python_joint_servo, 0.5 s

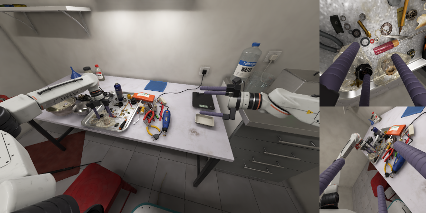R joints 153 56 28 119 34 -38 99, 562 -87 1027, 25 94 -25, 95 -29 -13, 116. L joints 116 70 57 82 -33 -110 -144, 567 509 775, -16 -19 -97, -12 -97 21, 78. Torso joints 546. Camera 136 19 1313, 74 17 -65, 23 -97 0
right.servo_j([2.671, 0.981, 0.491, 2.074, 0.597, -0.663, 1.727])
right.gripper.move(0.116)
left.servo_j([2.018, 1.225, 1.003, 1.424, -0.568, -1.926, -2.517])
left.gripper.move(0.078)
torso.move(0.546)

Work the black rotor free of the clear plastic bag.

right.servo_j([2.670, 0.979, 0.492, 2.073, 0.598, -0.663, 1.728])
left.servo_j([2.013, 1.235, 0.998, 1.435, -0.574, -1.906, -2.502])
left.gripper.move(0.085)
